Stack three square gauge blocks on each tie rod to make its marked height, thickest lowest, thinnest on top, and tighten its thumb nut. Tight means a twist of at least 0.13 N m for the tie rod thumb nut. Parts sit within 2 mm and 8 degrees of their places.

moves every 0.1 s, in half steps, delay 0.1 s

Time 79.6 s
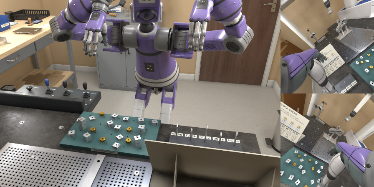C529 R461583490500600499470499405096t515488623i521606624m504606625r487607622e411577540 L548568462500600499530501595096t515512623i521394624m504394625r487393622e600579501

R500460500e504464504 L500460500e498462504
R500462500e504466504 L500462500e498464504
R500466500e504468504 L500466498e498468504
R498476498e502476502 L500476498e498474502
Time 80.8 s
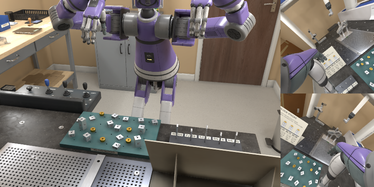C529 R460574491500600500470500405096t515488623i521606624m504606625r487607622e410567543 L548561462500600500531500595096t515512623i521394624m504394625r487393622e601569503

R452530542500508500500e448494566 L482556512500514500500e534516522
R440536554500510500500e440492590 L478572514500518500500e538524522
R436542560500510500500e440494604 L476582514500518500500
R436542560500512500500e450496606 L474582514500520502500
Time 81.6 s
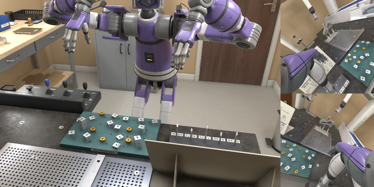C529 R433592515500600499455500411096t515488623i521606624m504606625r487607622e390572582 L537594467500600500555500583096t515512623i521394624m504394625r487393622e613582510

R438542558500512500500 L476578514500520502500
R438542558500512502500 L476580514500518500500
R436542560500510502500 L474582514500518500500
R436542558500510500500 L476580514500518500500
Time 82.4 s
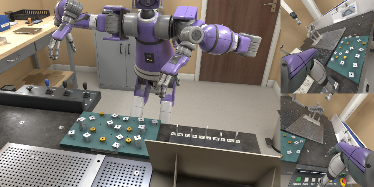C529 R411607536500600499444500417096t515488623i521606624m504606625r487607622e392586619 L529622472499600499573501568096t515512623i521394624m504394625r487393622e616592513

hold
hold
L500500500 B500500499
B501500489
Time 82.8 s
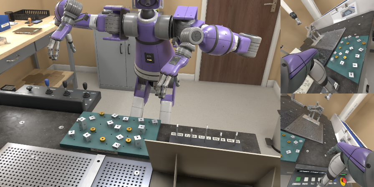C529 R411607536500600500443500418096t515488623i521606624m504606625r487607622e392586619 L528622472499600500573501568096t515512623i521394624m504394625r487393622e616592513

B503500472
B505501455
B506501446
B506501446
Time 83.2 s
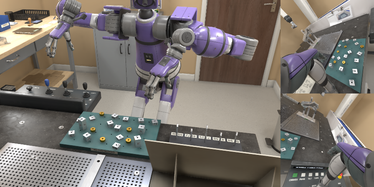C529 R404607547500600500434500425096t515488623i521606624m504606625r487607622e395586632 L513622470499600500581501559096t515512623i521394624m504394625r487393622e605592500

B505500454
B503500472
B501500489
hold
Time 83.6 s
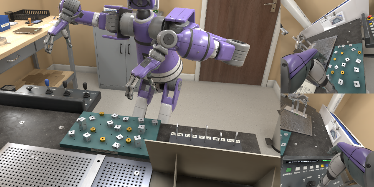C529 R400607556500600500427500432096t515488623i521606624m504606625r487607622e399586642 L501622469499600500586501551096t515512623i521394624m504394625r487393622e595592490

hold
hold
hold
hold
Lr500504501
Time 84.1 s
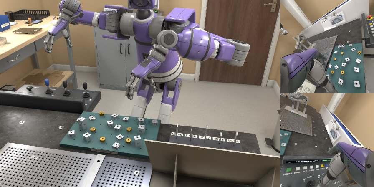C529 R400607556500600500427500432096t515488623i521606624m504606625r487607622e399586642 L501622469499600500586501551096t515512623i521394624m504394625r487393622e595592490

Li501500500m501500500r500524499
Li502500500m502500500r501558481
Lr502560455
Li502500500r503539449
hold
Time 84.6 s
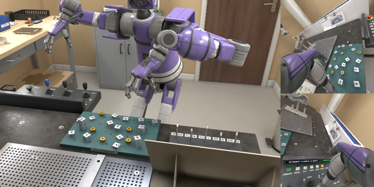C529 R400607556500600500427500432096t515488623i521606624m504606625r487607622e399586642 L501622469499600500586501551096t515512623i523394624m506394625r489456592e595592490

Lr501502487
Lr500500494
Lt500496501i500507501m500504500
L496504501500504500500t500491501i500512501m500509500
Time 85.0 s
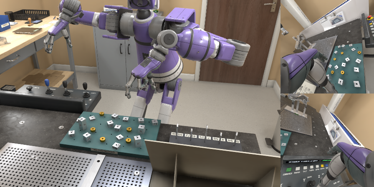C529 R400607556500600500427500432096t515488623i521606624m504606625r487607622e399586642 L501622469499600500586501551096t515512623i524395624m506394625r490460568e595592490

L492508502500512500500t500489501i500514501m500512500
L486514503500520500500t500487500i500512500m500512500
L478518505500528500500t500488500i500511500m500512500
L471526506500538500500t500487500i500511500m500512500
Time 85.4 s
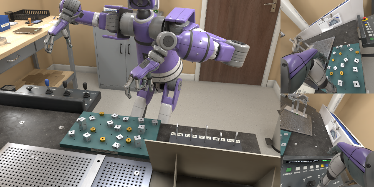C529 R400607556500600500427500432096t515488623i521606624m504606625r487607622e399586642 L499624470499600500591501541074t515498624i524412626m506407625r490460566e594594489

L467532507500546500500t500486500i500511500m500512500
L465532508500550500500t500488500i500512500m500512500
L463534508500552500500t500490500i500505500m500511500
L461536508500554500500t500498500i500505500m500505500
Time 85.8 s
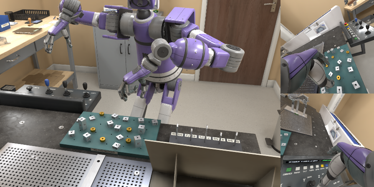C529 R400607556500600500427500432096t515488623i521606624m504606625r487607622e399586642 L492631472500600500600500506044t515483624i524426626m506422625r490460566e586598485

L461536508500552500500t500498500i500502500m500504500
L461536508498552500500t500501500m500501500e447520481
L461536510498554500500t501489498i499506498m500506498r500500499e441518482
L463536510500554500500t500498500i500500499m501501500r500499500e435520483
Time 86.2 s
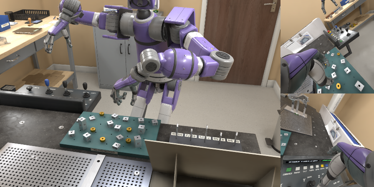C529 R400607556500600500427500432096t515488623i521606624m504606625r487607622e399586642 L483639474500600500594500467038t515481624i524428626m506427625r490460566e573603481

L461536508500554500500t500492499i500503499m500504499r500500499
L461536508500554500500t499503501i500497501m500498501r500500501
L463534508500552500500i500498501
L463534508500550500500
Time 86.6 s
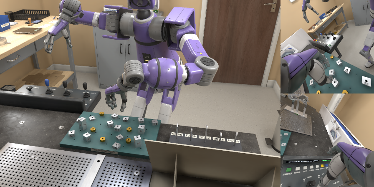C529 R400607556500600500427500432096t515488623i521606624m504606625r487607622e399586642 L475647476500600501573501431030t515475624i523430625m506430625r490460566e557608478

L467532507498546500500
L471530508498538500500
L478526505498528500500
L486522503500520500500
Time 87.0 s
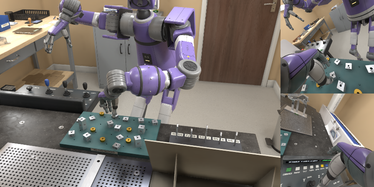C529 R400607556500600500427500432096t515488623i521606624m504606625r487607622e399586642 L468654478500600501547501412034t515478624i523428625m506428625r490460566e543610479

L492518502500512498500
L496514501498506498500
L498510500
L500504500500500500500
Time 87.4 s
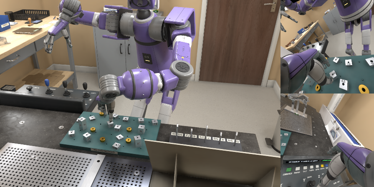C529 R400607556500600500427500432096t515488623i521606624m504606625r487607622e399586642 L466658478500600500540500408034t515478624i523428625m506428625r490460566e540611480

hold
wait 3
L502502500
L504506499
L506508501
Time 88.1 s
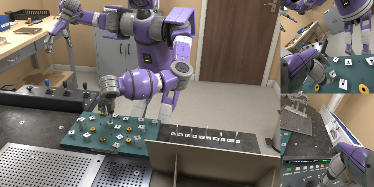C529 R400607556500600500427500432096t515488623i521606624m504606625r487607622e399586642 L466658478500600500540500408034t515478624i523428625m506428625r490460566e540612480

L504510501500500502500
L502510500
L500510500
L500512500e500496498
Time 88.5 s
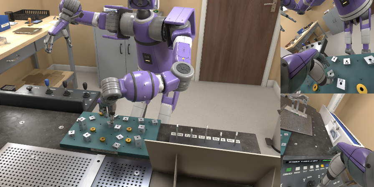C529 R400607556500600500427500432096t515488623i521606624m504606625r487607622e399586642 L467660478499600500540501408034t515478624i523428625m506428625r490460566e541613480

L500512500e500498500
L500510500
L500510500
L500512500
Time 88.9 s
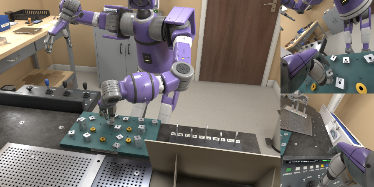C529 R400607556500600500427500432096t515488623i521606624m504606625r487607622e399586642 L467663478499600500540501408034t515478624i523428625m506428625r490460566e541613480

L500512500
L500512500
L500510500
L500510500
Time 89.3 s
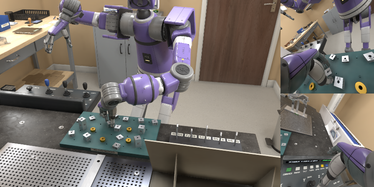C529 R400607556500600500427500432096t515488623i521606624m504606625r487607622e399586642 L467666478499600500540501408034t515478624i523428625m506428625r490460566e541614481

L500512500
L500512500
L500512500
L500500500
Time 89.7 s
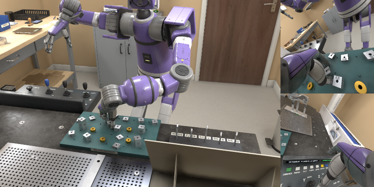C529 R400607556500600500427500432096t515488623i521606624m504606625r487607622e399586642 L467667478499600500540500408034t515478624i523428625m506428625r490460566e541615481

hold
hold
hold
hold
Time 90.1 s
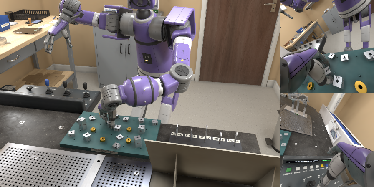C529 R400607556500600500427500432096t515488623i521606624m504606625r487607622e399586642 L467667478499600500540500408035t515478624i523428625m506428625r490460566e541615481

hold
L500492500
L500486500
L500490500
L500496500
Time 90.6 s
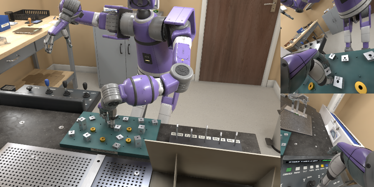C529 R400607556500600500427500432096t515488623i521606624m504606625r487607622e399586642 L467666478499600500540500408035t515478624i523428625m506428625r490460566e541614481

hold
hold
Lt500496500i500503500m500503500
L500502500t500494500i500505500m500505500
Li500505500
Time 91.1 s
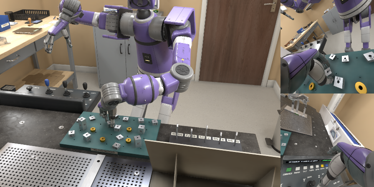C529 R400607556500600500427500432096t515488623i521606624m504606625r487607622e399586642 L467665478499600500540500408029t515475624i524431625m506431625r490460566e541614481

Lt500495500i500505500m500505500
Lt500496500i500505500m500505500
Lt500496500i500505500m500505500
Lt500498499i500501499m500501499
Lt501492498i500503499m500502499r500500498
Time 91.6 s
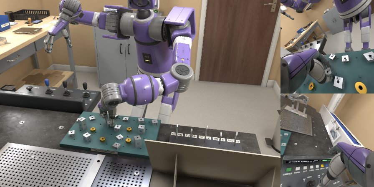C529 R400607556500600500427500432096t515488623i521606624m504606625r487607622e399586642 L467665478499600500540500408022t515472625i524436625m506435625r490460566e541614481

Lt501486496i499505498m500504498r500500497
Lt501485495i499507498m500506497
Lt501486496i499508498m500507497r500500497
Lr500500497
L500498500
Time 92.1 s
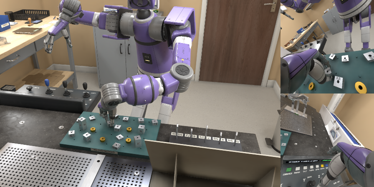C529 R400607556500600500427500432096t515488623i521606624m504606625r487607622e399586642 L467666478499600500540500408019t515470624i524436625m506435625r490460563e541614481

L500490500r500500497
L504478499500498500500
L514468497500492500500r500499497
L523462493500486500500
